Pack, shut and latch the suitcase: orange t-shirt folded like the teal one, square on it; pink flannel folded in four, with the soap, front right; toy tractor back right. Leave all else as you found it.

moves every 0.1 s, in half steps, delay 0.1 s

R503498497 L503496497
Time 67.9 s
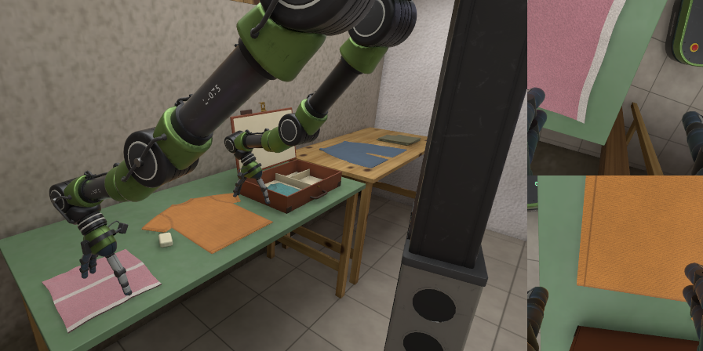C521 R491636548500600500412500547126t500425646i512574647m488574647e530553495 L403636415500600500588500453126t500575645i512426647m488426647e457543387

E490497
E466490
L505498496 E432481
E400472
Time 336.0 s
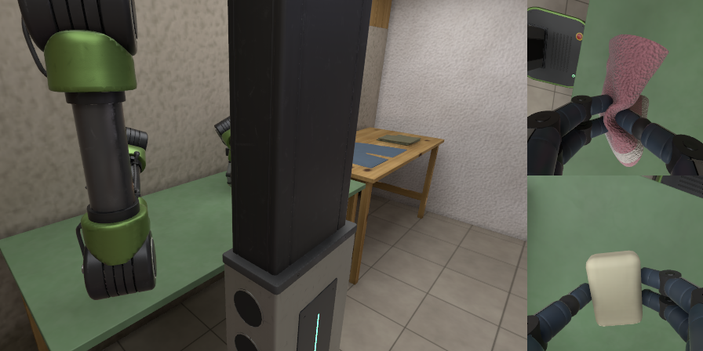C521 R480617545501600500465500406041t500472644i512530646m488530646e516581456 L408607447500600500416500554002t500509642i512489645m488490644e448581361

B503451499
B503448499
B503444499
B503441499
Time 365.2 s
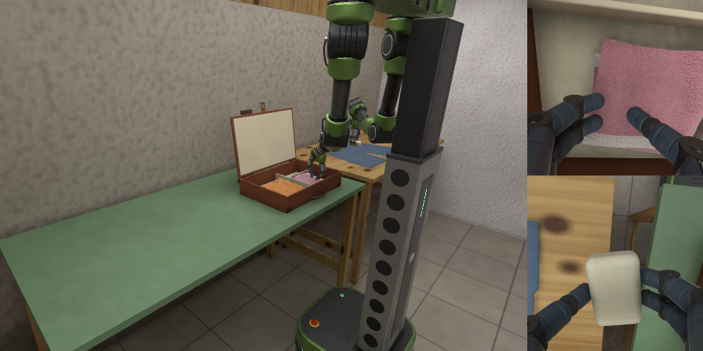C521 R638617708500600500446500416041t500471645i512529646m488530646e639580610 L574652654495600504427493568021t500520646i512481647m488481647e574572558

L502528496499510499500
L500528497499510499500t500499500i500501500m500501500
L501522499500510497500
L501514499
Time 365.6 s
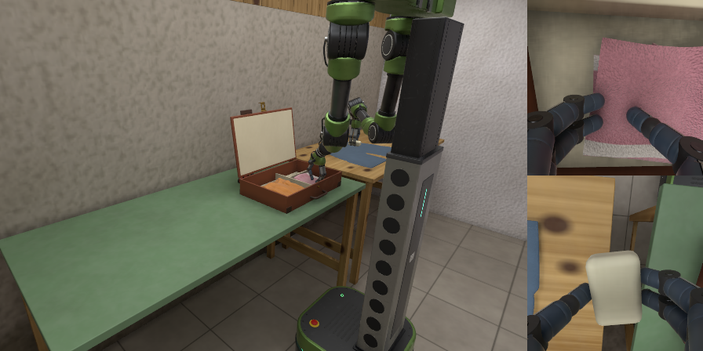C521 R638617708500600500446500416041t500471645i512529647m488530646e639580610 L574657653496600504431495572021t500519646i512482647m488482647e574571559

hold
L500502497
hold
hold
L500500497
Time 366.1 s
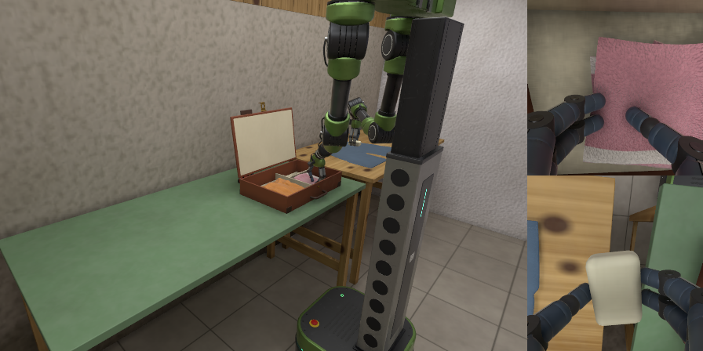C521 R638617708500600500446500416041t500471645i512529647m488530646e639580610 L574658654497600504432495574020t500519646i512482647m488482647e574571559

hold
L500502497
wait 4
Lt500501500i500499500m500499500
L501502499
hold
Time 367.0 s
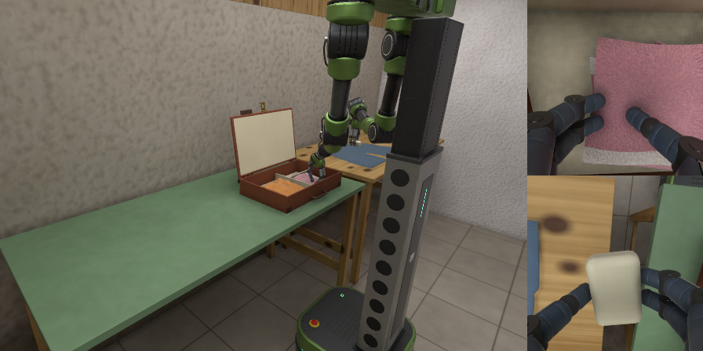C521 R638617708500600500446500416041t500471645i512529647m488530646e639580610 L574659654497600504432495574020t500519645i512482647m488482646e574571559

hold
L500502497
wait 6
Lt500500501
L500502497t500500501
Lt500497499i500502500m500502500
L500504497t500491496i500507498m500507498
Lt500486494i500511496m500511496
L500502497t500489496i500509497m500509497
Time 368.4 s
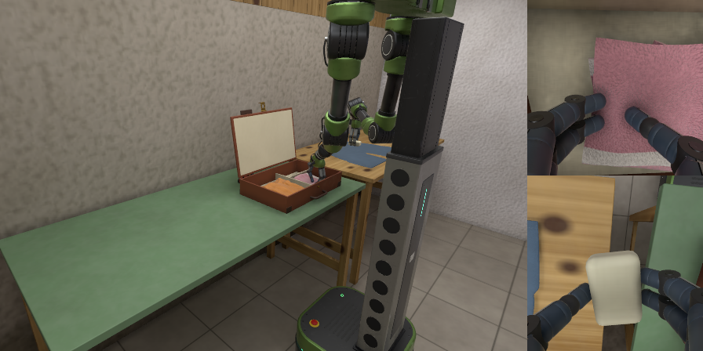C521 R638617708500600500446500416041t500471645i512529647m488530646e639580610 L574659654497600504432495574012t500515644i512485646m488486646e574571560

Lt500495499i500505499m500505499
L500500497t500500501i500501500m500501500
L500502497t500502502i500500501m500500501
L500504497t500502502i500499501
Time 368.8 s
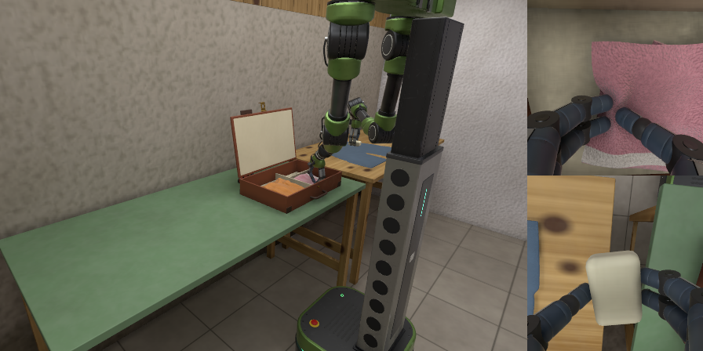C521 R638617708500600500446500416041t500471645i512529647m488530646e639580610 L574659654497600504432495574003t500510643i512489645m488489645e574571560

Lt500503501m500499501
Lt500502501
Lt500502501i500499501
L500504497t500502501
Li500498501m500498501
Lt500503501
Lt500501501i500499501m500499501
Lt500498500i500501500m500501500
Lt500494498i500504499m500504499
hold
Lt500491496i500507497m500507497
Lt500489496i500509497m500509497
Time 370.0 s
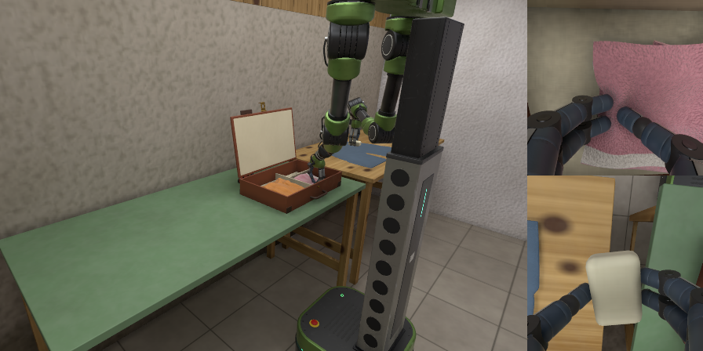C521 R638617708500600500446500416041t500471645i512529647m488530646e639580610 L574660654497600504432495574003t500510643i512490645m488490645e574570560

Lt500484491i500514494m500514494
Lt500481489i500516492m500517492
Lt500478486i500519490m500520490
Lt500478486i500520490m500520490
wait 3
L500504497
